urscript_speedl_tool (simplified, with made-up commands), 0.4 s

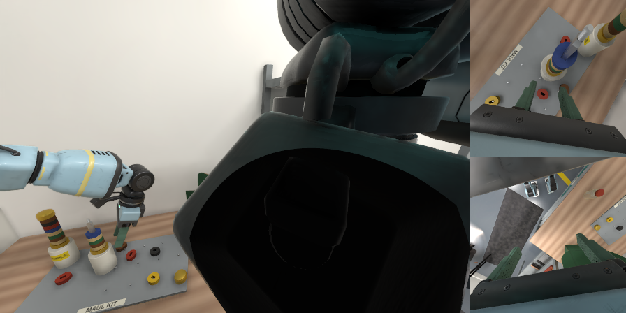R 56 150 88, 0 100 0, -93 0 36, 110. L -374 418 384, -35 90 -26, -60 0 80, 44. Base. Camera 523, 0 34 94, 100 0 0

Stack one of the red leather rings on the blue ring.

right: speedl(in_tool([0.000, 0.000, 0.000, 0.00, 0.00, 0.00]), a=5)
right: rq_move(0)
left: speedl(in_tool([-0.082, -0.006, 0.088, 0.20, -0.09, -0.43]), a=5)
left: rq_move(153)
set_base([0.000, 0.000, 0.000])
